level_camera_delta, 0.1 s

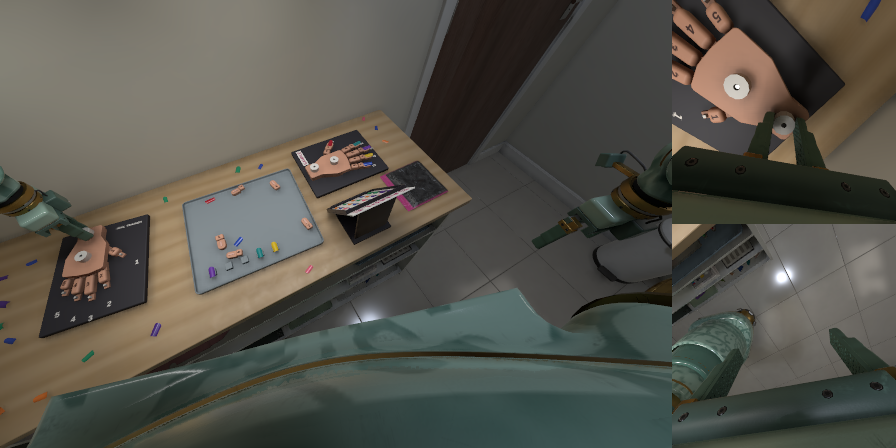R 476 416 206, 0 100 0, 98 0 21, 110. L -636 497 261, 0 100 0, -76 0 65, 26. Base. Camera 549, 0 87 49, 100 0 0

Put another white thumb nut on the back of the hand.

R500500501 L501502501500558500474 B500500500
